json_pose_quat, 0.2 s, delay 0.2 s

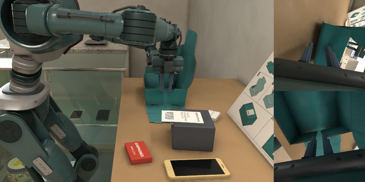R 473 -82 895, 1 2 -100, 99 -12 1, 18. L 509 233 863, 12 -82 -56, -6 -57 82, 35. Base. Camera 260 -1001 1204, 10 94 -32, 99 -11 1
{"right": {"position": [0.473, -0.082, 0.895], "rotation": [0.006, -0.747, -0.664, -0.010], "gripper": 0.018}, "left": {"position": [0.509, 0.233, 0.863], "rotation": [0.463, 0.884, 0.002, 0.066], "gripper": 0.035}, "base": [0.000, 0.000, 0.000]}

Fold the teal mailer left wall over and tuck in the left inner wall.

{"right": {"position": [0.473, -0.084, 0.878], "rotation": [0.006, -0.747, -0.664, -0.002], "gripper": 0.021}, "left": {"position": [0.507, 0.199, 0.883], "rotation": [0.462, 0.885, 0.001, 0.065], "gripper": 0.044}}
